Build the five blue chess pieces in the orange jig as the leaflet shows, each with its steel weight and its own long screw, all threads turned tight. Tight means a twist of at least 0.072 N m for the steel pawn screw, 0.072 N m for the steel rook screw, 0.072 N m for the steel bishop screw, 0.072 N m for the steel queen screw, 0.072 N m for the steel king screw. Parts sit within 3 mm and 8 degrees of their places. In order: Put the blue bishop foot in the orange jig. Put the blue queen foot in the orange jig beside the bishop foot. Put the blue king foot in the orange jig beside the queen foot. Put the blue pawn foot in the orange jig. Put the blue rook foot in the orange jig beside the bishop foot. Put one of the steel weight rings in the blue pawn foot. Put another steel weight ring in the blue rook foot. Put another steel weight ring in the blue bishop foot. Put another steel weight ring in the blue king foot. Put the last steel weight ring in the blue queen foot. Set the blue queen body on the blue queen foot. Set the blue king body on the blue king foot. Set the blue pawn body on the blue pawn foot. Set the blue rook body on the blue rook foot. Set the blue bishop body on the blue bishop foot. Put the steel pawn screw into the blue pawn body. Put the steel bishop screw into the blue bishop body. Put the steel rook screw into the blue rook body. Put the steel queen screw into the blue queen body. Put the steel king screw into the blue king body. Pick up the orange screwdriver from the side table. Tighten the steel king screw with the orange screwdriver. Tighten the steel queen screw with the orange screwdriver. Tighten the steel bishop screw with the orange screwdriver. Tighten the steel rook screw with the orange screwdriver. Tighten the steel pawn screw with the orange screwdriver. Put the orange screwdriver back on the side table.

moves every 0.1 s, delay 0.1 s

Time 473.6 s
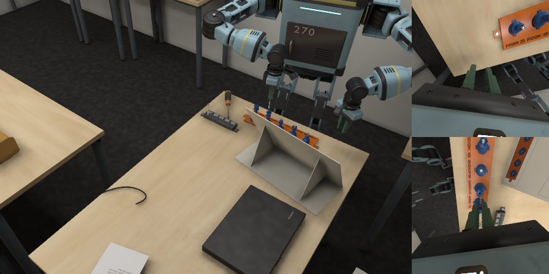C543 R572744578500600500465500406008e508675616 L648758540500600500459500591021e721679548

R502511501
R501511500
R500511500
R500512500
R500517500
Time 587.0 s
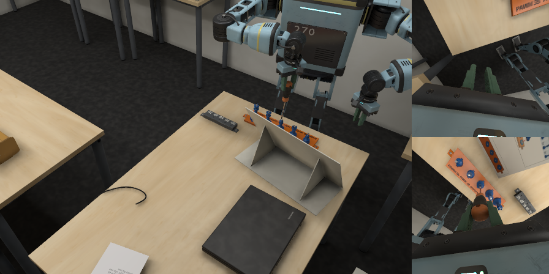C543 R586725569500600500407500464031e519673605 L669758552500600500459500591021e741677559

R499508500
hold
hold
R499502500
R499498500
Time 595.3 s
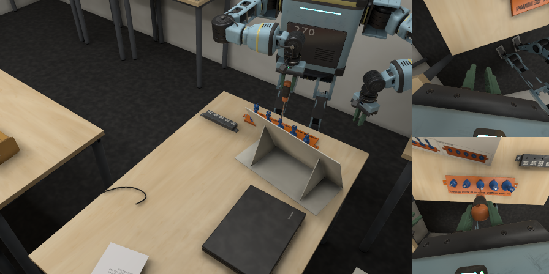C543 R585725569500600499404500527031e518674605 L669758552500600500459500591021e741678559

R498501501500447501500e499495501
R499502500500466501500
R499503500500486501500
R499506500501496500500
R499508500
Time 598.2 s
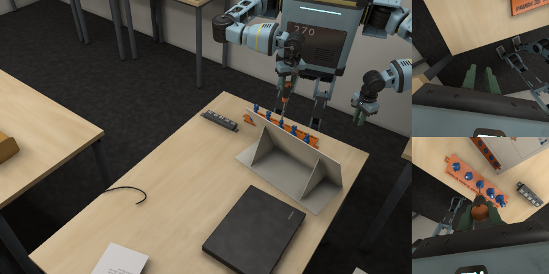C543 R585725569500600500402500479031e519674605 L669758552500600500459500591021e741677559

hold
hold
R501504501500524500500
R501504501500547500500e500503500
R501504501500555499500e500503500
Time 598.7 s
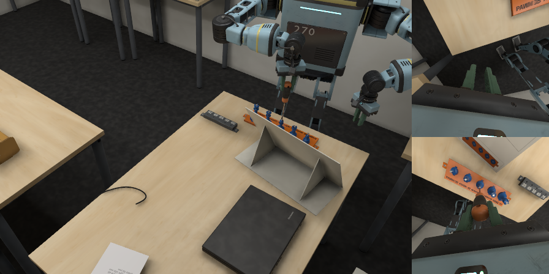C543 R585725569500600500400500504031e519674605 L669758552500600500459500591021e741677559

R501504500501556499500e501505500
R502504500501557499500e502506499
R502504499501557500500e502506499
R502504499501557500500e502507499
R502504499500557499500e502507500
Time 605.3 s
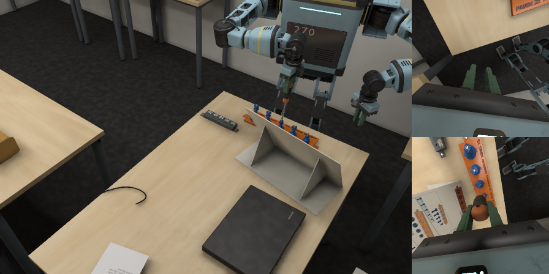C543 R587726568500600499573501568031e521679604 L669758552500600500459500591021e741678559

R499503498501552499500
R500503499500533499500
hold
hold
hold
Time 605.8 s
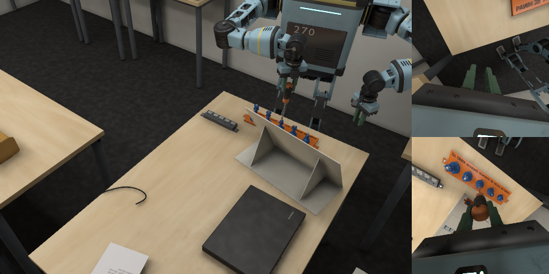C543 R586726567500600500599500515031e521680604 L669758552500600500459500591021e741678559

R500503500500525499500
R499503499500549499500
R499503499500556499500e499507503
R499503499500557498500
R498503500500558498500
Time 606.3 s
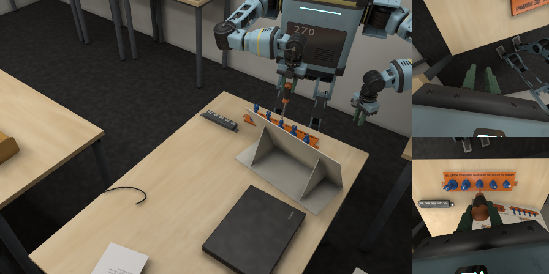C543 R586726567499600500586500450031e521682605 L669758552500600500459500591021e741677559

R498503500500554499500e499507503
R500503500500534499500
hold
hold
hold
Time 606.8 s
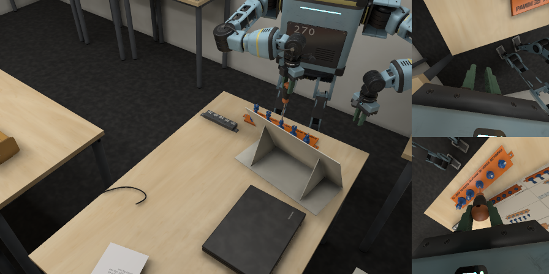C543 R585726567500600500541500409031e521684606 L669758552500600500459500591021e741677559

R500499500499496499500
R501495500499489499500
R501495499499471500500
R502498499500453501500
R502500500500445501500
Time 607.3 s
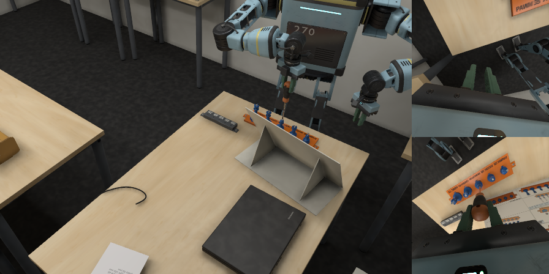C543 R585724567500600499568499427031e521683606 L669758552500600500459500591021e741677559

R502500501500443501500
R502500501500444500500e499492499
R502500501500444500500
R501500502499443500500
R501500502499444500500
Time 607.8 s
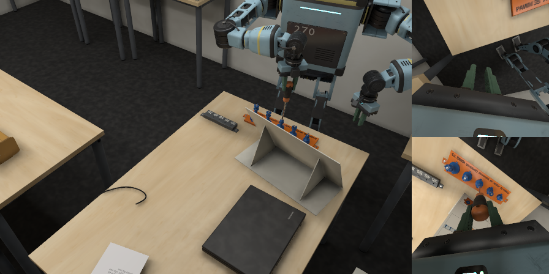C543 R586724567500600500597500525031e521680605 L669758552500600500459500591021e741677559

R500500502500444501500
R500500502500443501500
R500500502499443501500
R500500502499443500500e497493500
R499500502500443500500
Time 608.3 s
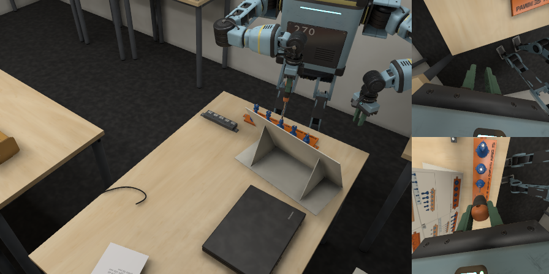C543 R587724568500600499523500597031e520678605 L669758552500600500459500591021e741677559

R498500502500444501500
R498500501499444501500
R498500500499444500500
R498500500500443500500
R498500500500443501500e498494501
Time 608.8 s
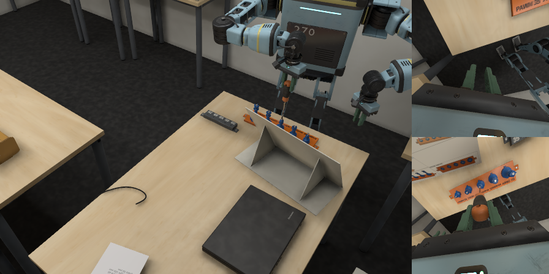C543 R586724569500600500425500566031e519676605 L669758552500600500459500591021e741677559

R498500500499444501500
R499500499499444500500
R499501499500443500500
R498500499500447501500
R499500499500466500500
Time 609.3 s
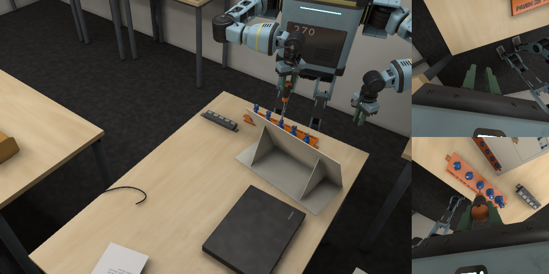C543 R585724568500600500406500465031e519674605 L669758552500600500459500591021e741677559

R500502500500486500500
R500505500500496500500
R500506501
R500506501
hold
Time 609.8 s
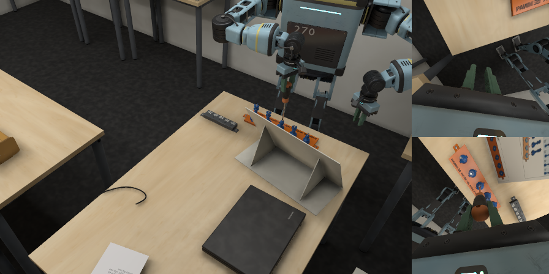C543 R585725568501600499416500445031e518674606 L669758552500600500459500591021e741677559

hold
hold
R499495501
R499487502e500489499
R500487500
hold
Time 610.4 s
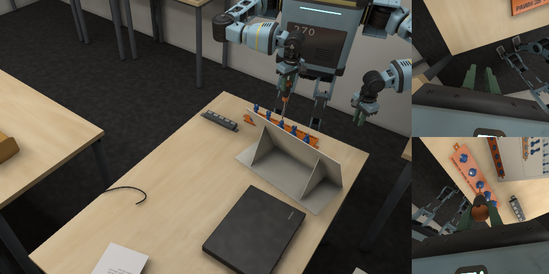C543 R585723568500600500416500445031e518672605 L669758552500600500459500591021e741677559

hold
hold
R500499500
hold
hold
hold
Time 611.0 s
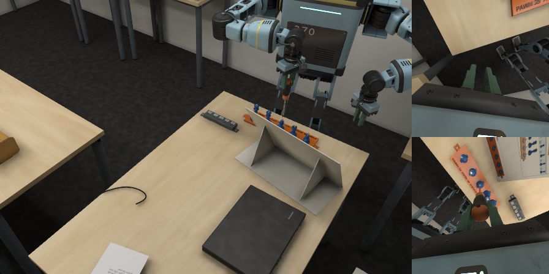C543 R585721568500600500416500446031e518671605 L669758552500600500459500591021e741677559

R500505502
R500510504500499501500
R500510503
R500507500
R500506500
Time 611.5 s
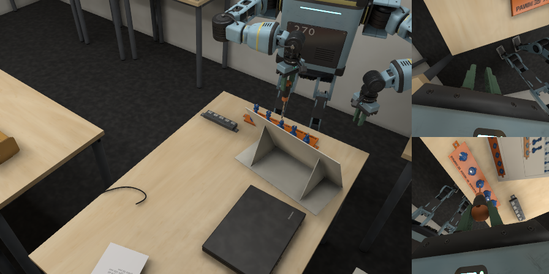C543 R585725569499600500417500445031e518673605 L669758552500600500459500591021e741677559

R500506500
R500504500
hold
hold
R500494500
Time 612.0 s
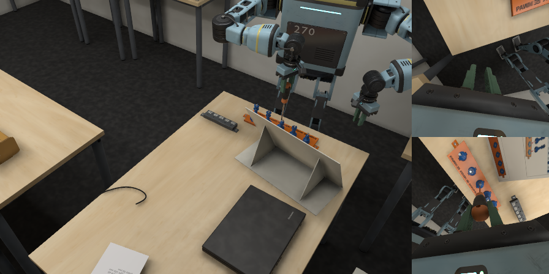C543 R585727569499600500417500445031e518674606 L669758552500600500459500591021e741677559

R500489500
R500492498
R499498496
R499502496
R500505498
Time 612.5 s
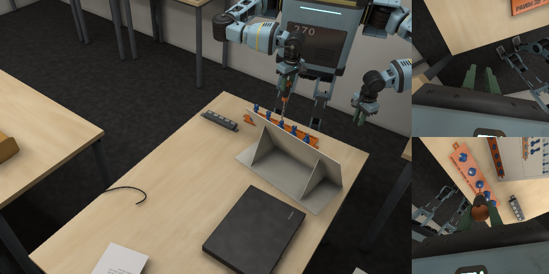C543 R584724568499600500416500445031e519672605 L669758552500600500459500591021e741677559

R500507500
R500509501
R500510501
hold
hold
R499504500
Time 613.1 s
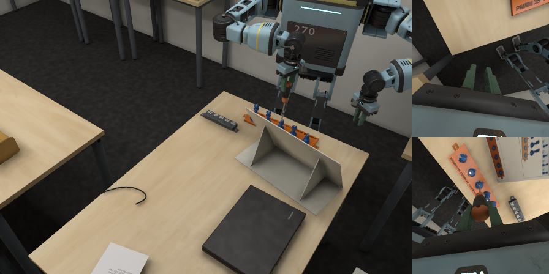C543 R585724568499600500417499445031e519673605 L669758552500600500459500591021e741677559

R499499501500500500500
R501498501
R503499500
R502502500
R501505500
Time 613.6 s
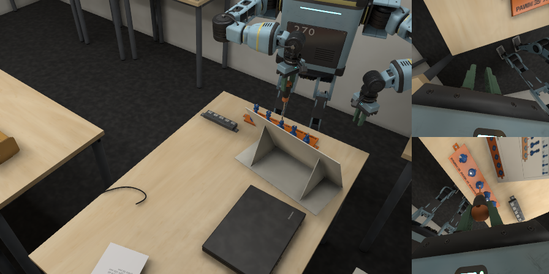C543 R585724568499600500417499445031e519673605 L669758552500600500459500591021e741677559

R500506500
R500507501
hold
hold
hold
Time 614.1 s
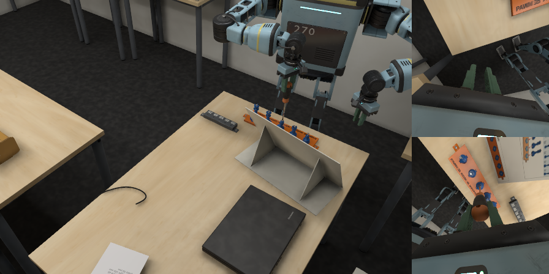C543 R585725568499600499417499445031e519673605 L669758552500600500459500591021e741677559

hold
R500505500501520499500
R501504499501541499500
R502504499501548499500e502503498
R502504500501548500500e502502498
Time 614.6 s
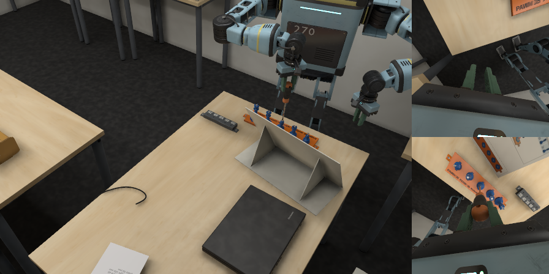C543 R586725568500600499402500481031e519674605 L669758552500600500459500591021e741677559

R502504500501548500500e501504499
R502504500500548500500e501505500
R501504499500548500500e501506500
R501504499500545499500e501505500
R500504499500528500500
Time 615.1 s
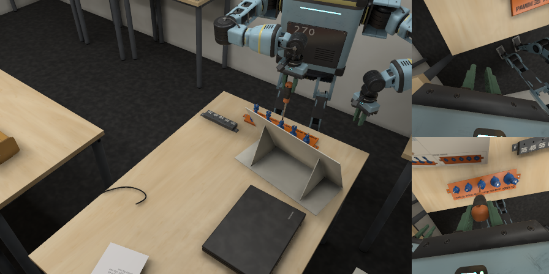C543 R587725568500600499424500565031e520676604 L669758552500600500459500591021e741677559

R500504500500510500500
hold
hold
R500504499501524500500
R501504498501548500500
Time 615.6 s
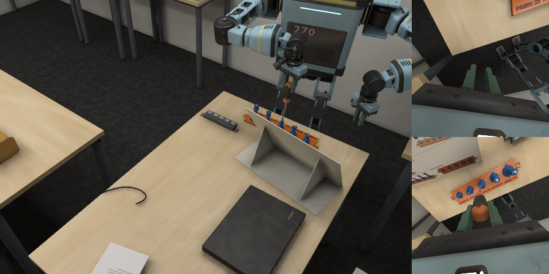C543 R587725567500600499440501580031e520676604 L669758552500600500459500591021e741678559

R501504498501557500500
R500503498501558500500
R500503498501557499500e501505500
R499503498501553499500
R499503499501533500500
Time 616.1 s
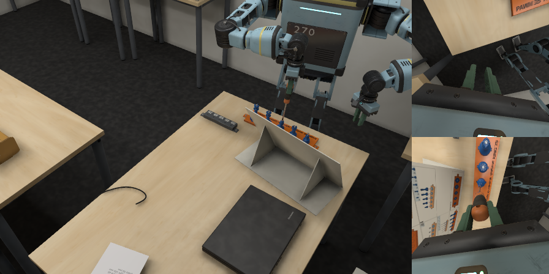C543 R587725566500600499540501592031e522679603 L669758552500600500459500591021e741678559

R500503500501512500500
hold
hold
R499503500501524499500
R499503499501548499500
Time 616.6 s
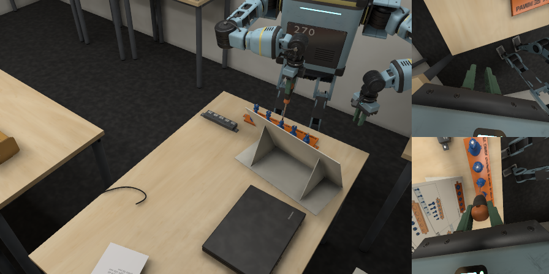C543 R587725566500600499561501579031e522680603 L669758552500600500459500591021e741678559

R498503499501556499500e500506502
R498503500501557499500
R498503500501558499500
R498503500501554498500
R499503500501533498500e499504502
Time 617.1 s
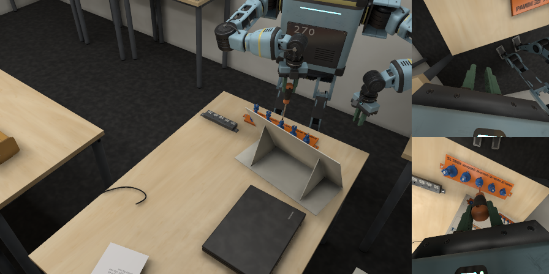C543 R586725565499600499599501486031e523683604 L669758552500600500459500591021e741677559

R500502500500512499500
hold
hold
R499502500500520499500
R498502500500539499500
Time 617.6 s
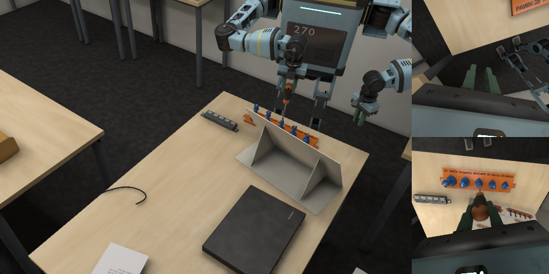C543 R586725565499600500593501464031e522683604 L669758552500600500459500591021e741677559

R498502500500545499500e496497502
R499502500500545499500e495492501
R499502501500545499500
R499502501499543499500
R500502500499527499500
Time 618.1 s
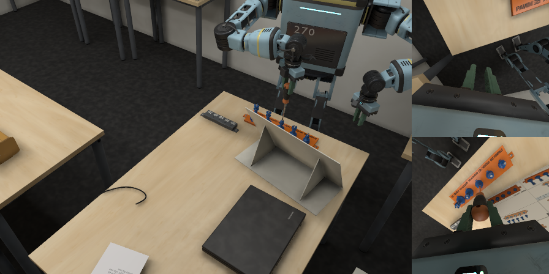C543 R585725566499600501537501407031e522683605 L669758552500600500459500591021e741678559

R500502499499510499500
hold
R500502499499502499500
hold
R500502500499499499500
R500502501499497499500
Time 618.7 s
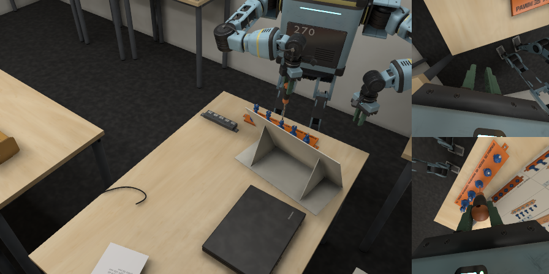C543 R585725566499600501522501402031e522684605 L669758552500600500459500591021e741678559

R500503502499497499500
R499503502499497499500
R499502502
hold
R500502501
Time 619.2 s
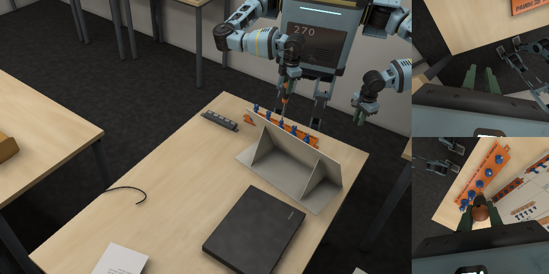C543 R584726567499600500526500404031e520684606 L669758552500600500459500591021e741678559

hold
hold
hold
R500498500500490500500
R500494500500478500500e499491499
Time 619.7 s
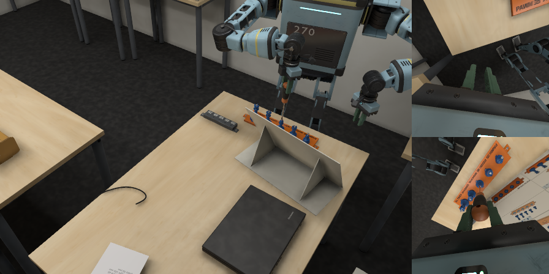C543 R584726568499600500528500404031e520684606 L669758552500600500459500591021e741678559

R500491500500464500500e498488499
R500492500500452500500e499490499
R501494499500448500500e500492498
R502495498499447501500e501492497
R505497497499446501500e504494495
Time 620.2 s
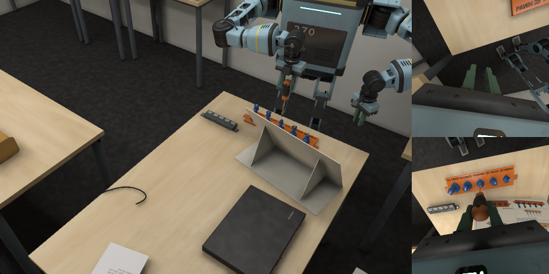C543 R584722567500600500589500454031e520680605 L669758552500600500459500591021e741677559

R507499496500446501500e506495494
R508500496500446501500e507496494
R508500496500446500500e506496495
R508500496500446500500e506496495
R508500495499447500500e507496494
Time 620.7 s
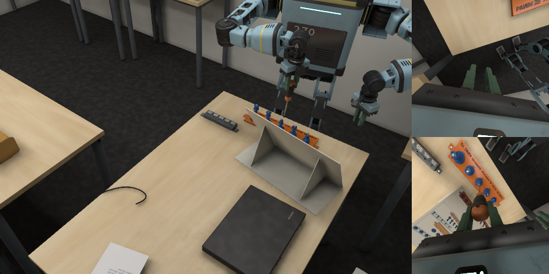C543 R588722565500600500585500553031e523677603 L669758552500600500459500591021e741677559

R508500495499447501500e507496494
R507500496500446501500e507496495
R508499496500446501500e507496495
R508500495499446500500e507496495
R508501496499446500500
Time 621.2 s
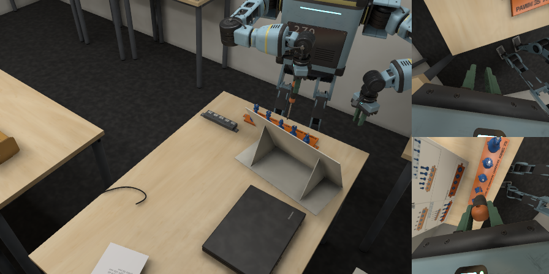C543 R593721563500600500498500600031e527675600 L669758552500600500459500591021e741677559

R508499496500446500500
R507499496500446501500
R507500495499447501500
R508500495499449500500
R507500496500453500500
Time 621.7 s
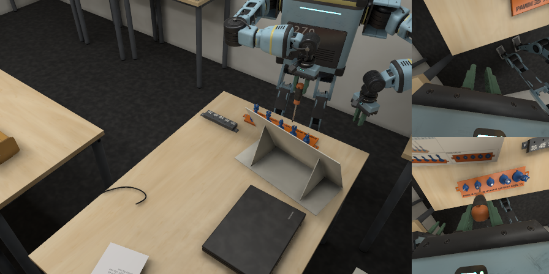C543 R597722560500600499414500551031e531673597 L669758552500600500459500591021e741677559

R505500498500465500500
R503500498499478500500
R501500499499489500500
R500500500500496500500
hold
